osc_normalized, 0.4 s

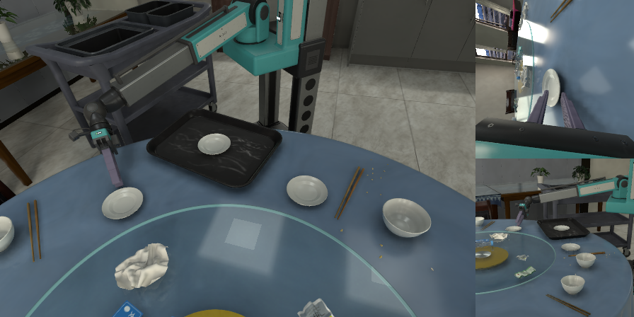R 822 493 39, 2 86 -51, -2 -51 -86, 32. Camera 725 1241 678, -31 -68 -67, -89 45 -5

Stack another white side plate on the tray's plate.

[0.007, 0.127, -0.043, 0.000, 0.000, 0.000, 0.50]
